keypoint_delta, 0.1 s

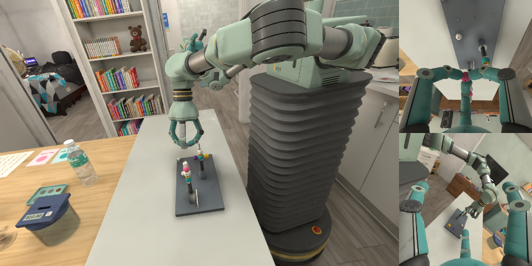R 7 115 837, 35 7 -94, -93 -13 -35, 142, tips 0 -82 147, 71 41 147, -71 41 147. L -81 338 489, -7 96 -28, 87 20 44, 12, tips 0 15 132, 13 -7 132, -12 -6 132. Base. Camera 492, -5 51 86, 99 11 0

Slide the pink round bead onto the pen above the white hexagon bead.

R500500500 L533478502464494484481498508t500495497i492504495m508505495 B500500500
